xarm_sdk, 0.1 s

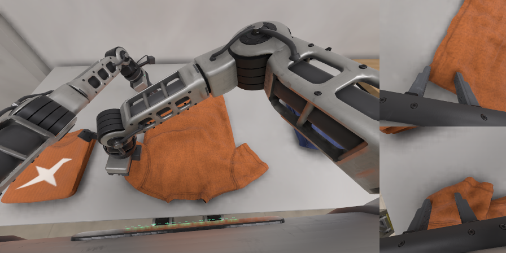R 282 182 842, 1 24 -97, 100 -4 0, 46. L 609 114 832, 10 -44 -89, -98 -22 0, 47. Base. Head -4 55. Camera 112 -5 1274, 57 -4 -82, -7 -100 0
right.set_servo_cartesian([282.0, 181.7, 842.0, 180.0, -13.9, 87.7])
right.set_gripper_position(355)
left.set_servo_cartesian([608.8, 114.3, 831.8, 180.0, -26.7, -77.5])
left.set_gripper_position(363)
base.move(0.0, 0.0, 0.0)
head.move(-4.0, 54.9)

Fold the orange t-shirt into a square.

right.set_servo_cartesian([281.8, 182.4, 830.3, 179.9, -14.0, 87.7])
left.set_servo_cartesian([608.9, 114.0, 826.4, 180.0, -26.7, -77.5])
base.move(-0.2, 0.0, 0.0)
head.move(-4.0, 54.8)
